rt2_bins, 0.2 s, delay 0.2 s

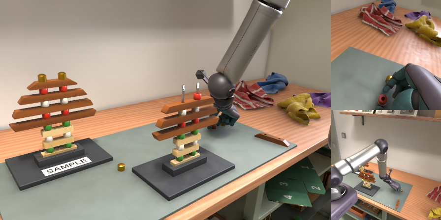R 605 -193 25, 42 -1 -91, -1 -100 1, 16, tips 15 25 124, 16 69 125, 6 43 74, -10 40 66, -22 39 59. Base. Camera 29 537 394, 71 -62 -33, -64 -77 4

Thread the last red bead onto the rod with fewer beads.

0 128 128 128 128 128 128 242 128 130 128 128 125 128 128 128 128 128 128 128 128 128 128 128 128 128
